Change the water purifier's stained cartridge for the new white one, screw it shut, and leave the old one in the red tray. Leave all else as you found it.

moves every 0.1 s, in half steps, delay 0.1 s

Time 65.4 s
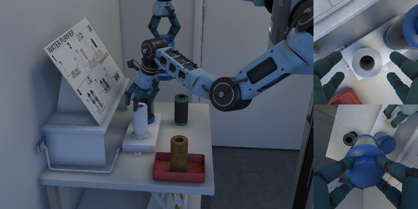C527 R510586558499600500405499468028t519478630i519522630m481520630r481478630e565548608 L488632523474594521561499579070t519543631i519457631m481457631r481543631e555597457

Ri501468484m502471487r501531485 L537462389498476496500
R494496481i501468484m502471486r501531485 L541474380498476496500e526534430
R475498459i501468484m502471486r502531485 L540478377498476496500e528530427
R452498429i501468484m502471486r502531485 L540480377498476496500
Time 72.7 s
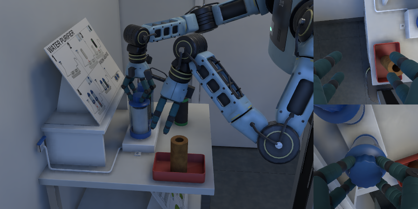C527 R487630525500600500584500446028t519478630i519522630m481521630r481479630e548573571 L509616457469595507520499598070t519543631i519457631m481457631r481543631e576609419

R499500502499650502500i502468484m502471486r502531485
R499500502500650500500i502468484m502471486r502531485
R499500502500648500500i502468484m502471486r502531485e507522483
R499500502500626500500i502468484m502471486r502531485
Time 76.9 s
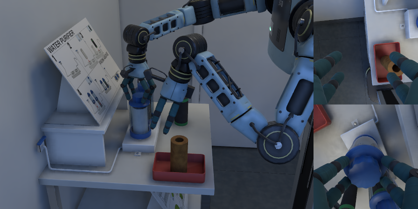C527 R487630525500600500413500549046t519469631i519531632m481531631r481469631e546565573 L509616457469595507520499598070t519543631i519457631m481457631r481543631e576609419

Rt500510500i500489499m500489500r500511500
R502500501500502500500t500512500i500487499m500488500r500512500
Rt500512500m500489500r500512500
R502498501500504500500t500502499i500493498m500493498r500508498
Rt500510495i500481492m500480491r500522491
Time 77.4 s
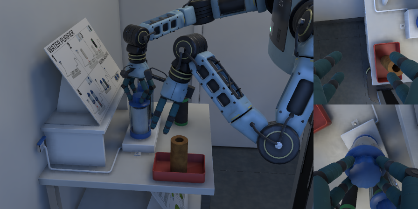C527 R487630525500600500413500550030t519477632i519523631m481523632r481475632e545565573 L509616457469595507520499598070t519543631i519457631m481457631r481543631e576609419

R501500503500512500500t500515493i500474488m500473487r500528487
R502498501500546500500t500514495i500478491m500478490r500525489e502510497
R502498501499586502500r500525490
R502498501499618502500t499515495i500476490m500476490r500529488
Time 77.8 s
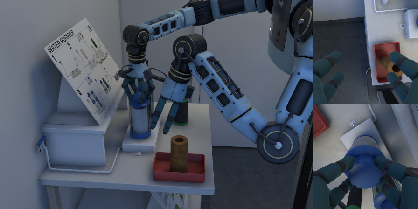C527 R487630525500600500422500563027t519477630i519521630m481521630r481475631e546566573 L509616457469595507520500598070t519543631i519457631m481457631r481543631e576609419

R502498501500634500500t499517493i500473487m500473487r500532485
R502498501500640500500t499519493i500472486m500471486r500533484
R503498499500642500500
R503498499500642500500
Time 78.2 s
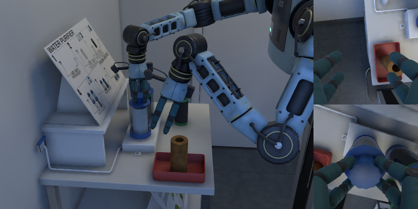C527 R487630525501600500489500599027t519478630i519521630m481521630r481476631e546568573 L509616457469595507520500598070t519543631i519457631m481457631r481543631e576610419

R503498499500642500500
R503498499500642500500
R503498499500642500500
R503498499500642500500
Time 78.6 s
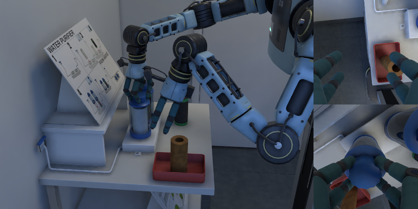C527 R487631525501600500567500575027t519478630i519521630m481521630r481476630e547569573 L509616457469595507520500598070t519543631i519457631m481457631r481543631e576610419

R503498499500642500500e503516492
R501498498500642500500
R501498498500644500500
R501498498500644500500
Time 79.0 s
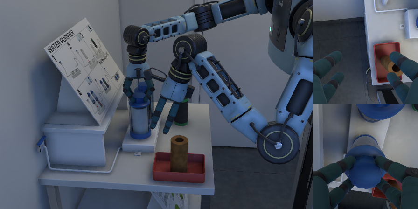C527 R487631525501600499600499500027t519478629i519521630m481521630r481476630e547572573 L509616457469595507520500598070t519543631i519457631m481457631r481543631e576609419

R501498498501642498500
R501498498500642500500
R501496498500642500500
R501496498500642500500
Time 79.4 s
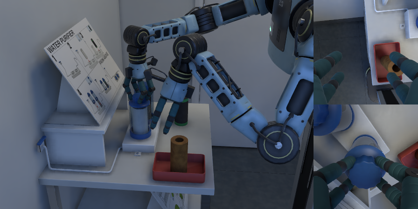C527 R487631525500600499566499425027t519478630i519521630m481521630r481476630e548574572 L509616457469595507520500598070t519543631i519457631m481457631r481543631e576609419

R500498500500642500500
R500498500500642500500e506520485
R500498500500634500500
R500496500500596500500
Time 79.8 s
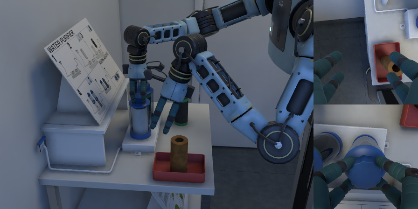C527 R487631525500600499488499401027t519478630i519521630m481521630r481476630e549577571 L509616457469595507520500598070t519543631i519457631m481457631r481543631e576609419

hold
R500496500500518500500
hold
hold
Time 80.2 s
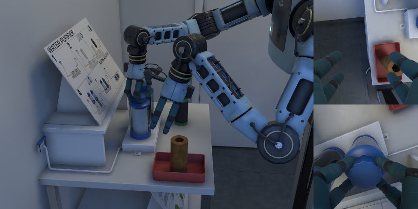C527 R487631525500600499457499410027t519478630i519521630m481521630r481476630e550579569 L509616457469595507520500598070t519543631i519457631m481457631r481543631e576609419

hold
R500494500500498500500t500509497i500485494m500484494r500517494
R500492500500496500500t500501500i500501500m500501500r500501500
R500492500500490500500t500498500i500502500m500502500r500498500
R502494501500480500500t500496500i500504500m500504500r500496500
R502494501500456500500t499494500i500507500m500508500r500495500
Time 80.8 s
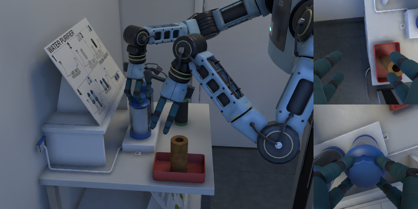C527 R487631524500600499460499409032t520476630i519523630m481523630r481473631e550578569 L509616457469595507520500598070t519543631i519457631m481457631r481543631e576609419

R502496501500428500500t499493500i500508500m500509500r500495500
R502498501500398500500t499493501m500506500r500497500
R503500502502376501500t499497501i500503500
R503498499500362500500t500500501i500501501
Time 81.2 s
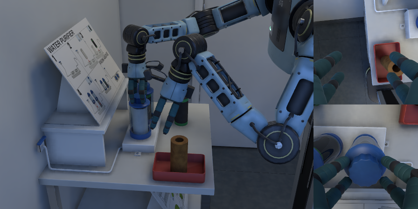C527 R487630525500600499494499400045t519469630i519530630m481530630r481469631e549577570 L509616457469595507520499598070t519543631i519457631m481457631r481543631e576609419

R504498501500356500500m500500501
R503498502500356500500
R503500502500356500500
R502498501500356500500
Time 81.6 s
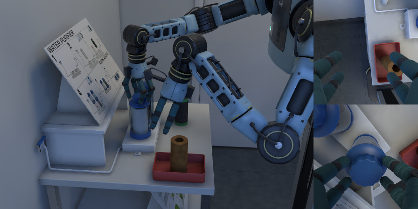C527 R487630525500600500577500436047t519469631i519531631m481531631r481469631e548574571 L509616457469595507520499598070t519543631i519457631m481457631r481543631e576609419

R502498501499354502500
R503498499499354502500
R503498499499354502500
R503498502500356500500
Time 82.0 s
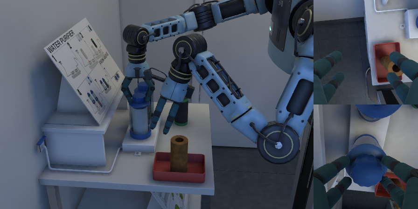C527 R487630525500600500599500516047t519469631i519531631m481531631r481469631e547571572 L509616457469595507520500598070t519543631i519457631m481457631r481543631e576609419

R503498502500356500500
R502498501502356501500
R503500499500356500500
R502498501500354500500
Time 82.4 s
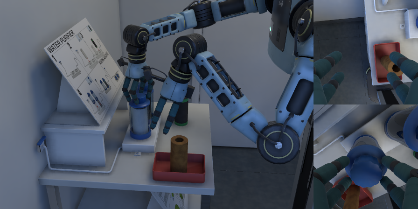C527 R487630525500600500552500585047t519469631i519531631m481531631r481469631e546569573 L509616457469595507520500598070t519543631i519457631m481457631r481543631e576609419

R502498501500354500500
R503498502499356502500
R503498502500356500500
R502498501500356500500
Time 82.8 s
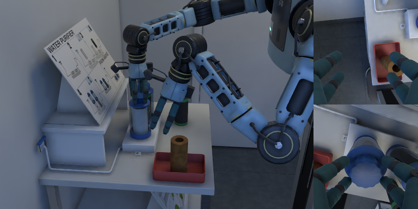C527 R487630525500600500469500595047t519469631i519531631m481531631r481469631e546567573 L509616457469595507520499598070t519543631i519457631m481457631r481543631e576609419

R502498501500362500500
R503500499498402499500
Re501508496
R502498501500482500500
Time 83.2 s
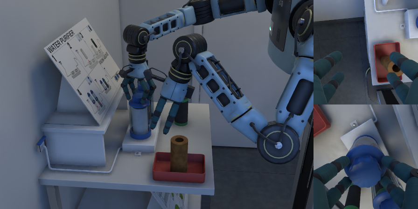C527 R487630525500600500417500555047t519469631i519531631m481531631r481469631e546565573 L509616457469595507520499598070t519543631i519457631m481457631r481543631e576609419

hold
hold
hold
R503500499500502500500t500512500i500488500m500488500r500511501
hold
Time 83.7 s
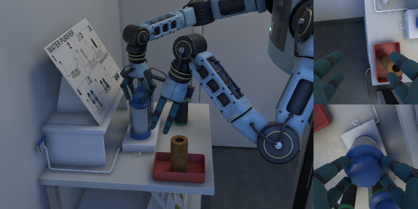C527 R487630525500600500412500548047t519469631i519531631m481531631r481469631e546566573 L509616457469595507520499598070t519543631i519457631m481457631r481543631e576609419

R504498501500504500500t500511500i500489500m500489500r500512500
Rt500503498i500493497m500492497r500509497
R502500501500504500500t500511495i500481492m500479491r500520492
R502500501500512500500t500512494i500479491m500477490r500521491
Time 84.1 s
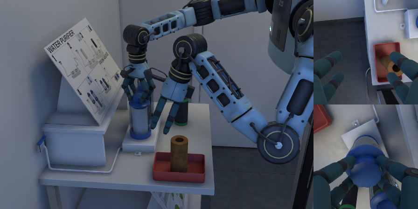C527 R487630525500600500413500549030t519477632i519524632m481524632r481475632e546566573 L509616457469595507520499598070t519543631i519457631m481457631r481543631e576609419

R503498502499546502500r500522491
R503496502499586502500t500512496m500478491r500524491
R503496502499618502500i500480492
R503496502500634500500t500515495i500477490m500474489r500527489
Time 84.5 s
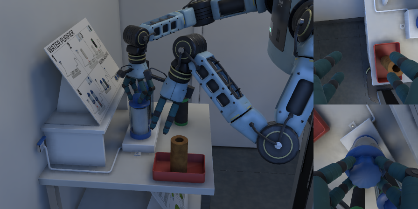C527 R487630525500600500427500568027t519478630i519521630m481522631r481476631e546567573 L509616457469595507520499598070t519543631i519457631m481457631r481543631e576609419

R503496502500640500500t499517494i500474488m500471487r500530487
R503496502500642500500t499519493i500471486m500468484r500533484
R506496502500642500500
R506496502500642500500
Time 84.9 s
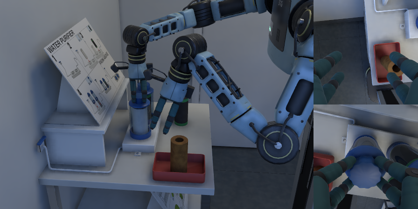C527 R487631525500600500499500600026t519479630i519521630m481522631r481476631e546568573 L509616457469595507520499598070t519543631i519457631m481457631r481543631e576609419

R506496502500642500500
R507496500502642501500
R506496499502642501500
R506496499500642500500
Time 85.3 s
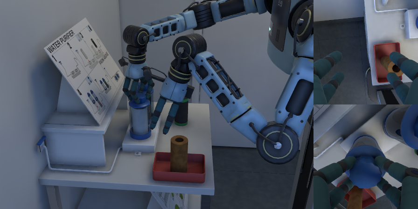C527 R487631525500600500574500568026t519479630i519521630m481522631r481476631e547570573 L509616457469595507520499598070t519543631i519457631m481457631r481543631e576609419

R506496499500642500500
R506496499500642500500
R504496498502642501500
R504496498502642501500e503518488
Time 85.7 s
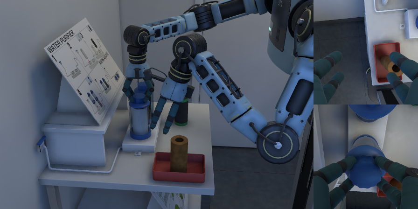C527 R487631525500600500599500490026t519479630i519521630m481522631r481476630e548572573 L509616457469595507520500598070t519543631i519457631m481457631r481543631e576609419

R504496498500642500500
R502496497500642500500
R502496497500642500500
R502496497500642500500
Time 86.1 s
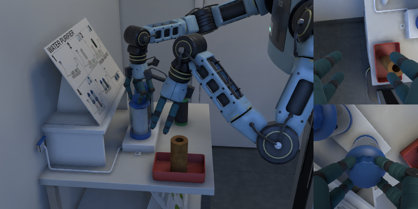C527 R487631525500600500559500419026t519479630i519521630m481522631r481476630e548575572 L509616457469595507520500598070t519543631i519457631m481457631r481543631e576610419

R501496498500642500500
R501496498500636500500
R501496498500596500500
R501496498500552500500
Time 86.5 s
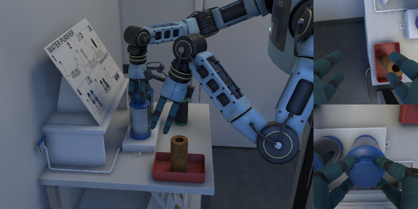C527 R487631525500600500479500402026t519479630i519521630m481522631r481476630e549577570 L509616457469595507520500598070t519543631i519457631m481457631r481543631e576610419

hold
hold
hold
hold
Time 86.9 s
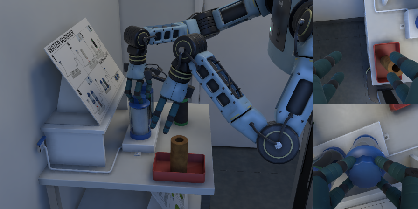C527 R487631525500600500458500409026t519479630i519521630m481522631r481476631e549578569 L509616457469595507520500598070t519543631i519457631m481457631r481543631e576610419

R503496499500496500500t500509497i500485495m500483494r500518494
Rt500501500i500501500m500501500r500501500
R503496499500490500500t500498500i500502500m500502500r500498500
R502496501500480500500t500496500i500504500m500504500r500496500
R502498501500456500500t500493500i500507500m500507500r500494500
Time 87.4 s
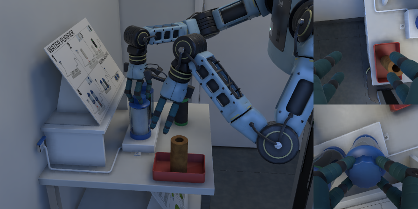C527 R487631524500600500459500409030t519477630i519523630m481524631r481474631e549578570 L509616457469595507520500598070t519543631i519457631m481457631r481543631e576609419

R502498501500430500500t499492501i500508500m500508500r500494500
R502498501500400500500m500505500r500497500
R502498501500378500500t500498500i500503500r500499500
R502498501500364500500r500501500
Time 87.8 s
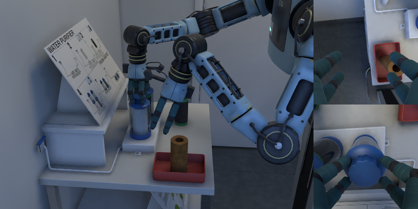C527 R487631524500600500486500401043t519470631i519529630m481530631r481468631e549577570 L509616457469595507520499598070t519543631i519457631m481457631r481543631e576610419

R502500501500360500500t500501500
R502498501500358500500
R501498503500358500500
R501498503500358500500
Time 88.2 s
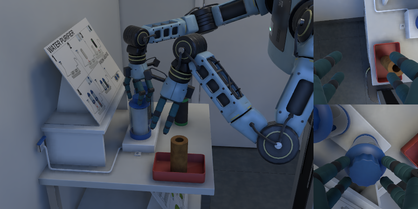C527 R487631524500600500569500427045t519469631i519531630m481531631r481469631e548574571 L509616457469595507520500598070t519543631i519457631m481457631r481543631e576610419

R503500502500358500500
R504498501500358500500
R504498501500358500500
R503498499500360500500
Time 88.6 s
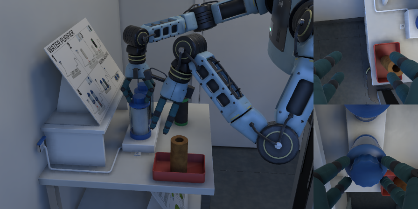C527 R487631525500600500600500493045t518469631i519531630m481531631r481469631e547571572 L509616457469595507520499598070t519543631i519457631m481457631r481543631e576610419

R502498501499360502500
R502498501500358500500e499498497
R502498501500358500500
R502498501500358500500
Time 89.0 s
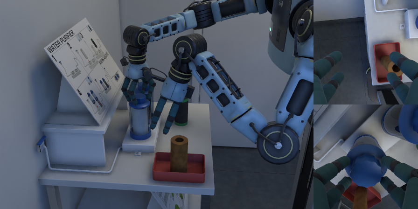C527 R487631525500600500565500576045t518469631i519531630m481531631r481469631e547569573 L509616457469595507520499598070t519543631i519457631m481457631r481543631e576609419

R503498499500358500500
R502498501500358500500
R502498501500358500500
R503500502500358500500
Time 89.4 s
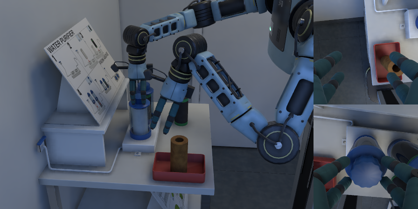C527 R487631524500600500486500599045t518469631i519531630m481531631r481469631e546568573 L509616457469595507520499598070t519543631i519457631m481457631r481543631e576609419

R503498502500366500500
R504498501500406500500
R502498501500450500500
hold
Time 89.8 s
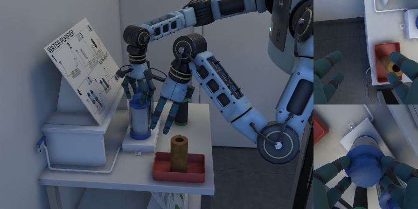C527 R487631525500600501421499562045t518469631i519531630m481531631r481469631e546566573 L509616457469595507520500598070t519543631i519457631m481457631r481543631e576609419

hold
hold
hold
Rt500512500i500489500m500489500r500512500
R504500501500502500500
